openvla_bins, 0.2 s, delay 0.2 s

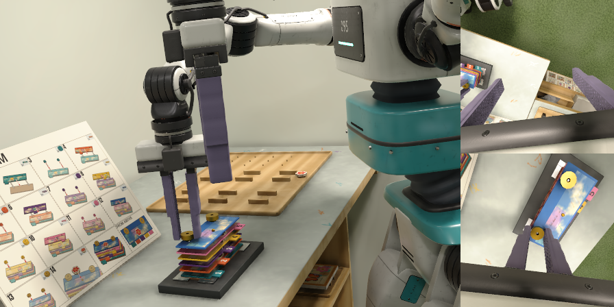R -76 136 1038, 11 97 23, 99 -10 -9, 24. L -17 5 726, 11 97 23, 8 22 -97, 128. Base. Camera 462, -11 -97 -23

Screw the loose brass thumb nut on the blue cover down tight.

128 128 128 128 128 128 37 128 128 128 128 128 128 255 128 128 128
